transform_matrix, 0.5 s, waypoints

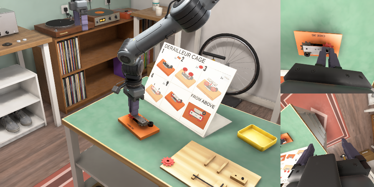R 392 -486 1175, 0 0 -100, 0 -100 0, 94. L 346 -43 904, 0 0 -100, -2 -100 0, 14. Base. Camera 830 819 1539, -45 -75 -49, -86 51 0
right matrix: 1.000 0.000 0.000 0.392 0.000 -1.000 -0.002 -0.486 0.000 0.002 -1.000 1.175; gripper: 0.094
left matrix: 1.000 -0.021 0.003 0.346 -0.021 -1.000 0.001 -0.043 0.003 -0.001 -1.000 0.904; gripper: 0.014
base: 0.000 0.000 0.000

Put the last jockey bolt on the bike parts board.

left matrix: 0.562 -0.827 -0.002 0.347 -0.827 -0.562 0.003 -0.043 -0.004 0.000 -1.000 0.904; gripper: 0.000
